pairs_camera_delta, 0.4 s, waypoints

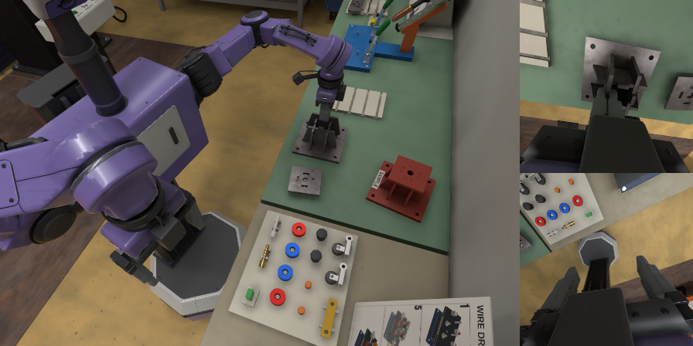R -134 114 466, 7 58 81, -55 70 -45, 94. L 199 -176 935, 7 58 81, -35 78 -52, 6. Base. Camera 767, -7 -58 -81

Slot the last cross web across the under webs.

R: position x=+0 y=+0 z=+0 | L: position x=+1 y=+6 z=+11 rotation rx=+0.0 ry=+0.0 rz=+0.0 grip=-6
